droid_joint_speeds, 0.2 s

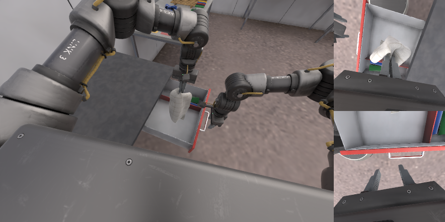R joints 88 25 -113 115 -68 -12 88, 427 -178 831, 0 0 -100, 100 0 0, 51. L joints 105 -3 -114 78 -71 29 -19, 515 18 966, -17 2 -98, 16 99 0, 4. Torso joints 745. Base. Head 12 60. Camera 115 14 1424, 49 10 -87, 21 -98 0

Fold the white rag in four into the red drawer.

[0.00, 0.00, 0.00, 0.00, 0.00, 0.00, 0.00, 0.54, 0.00, 0.00, 0.00, 0.00, 0.00, 0.00, 0.01, 1.00, 0.000, 0.000, 0.000, 0.00, 0.00, 0.00]
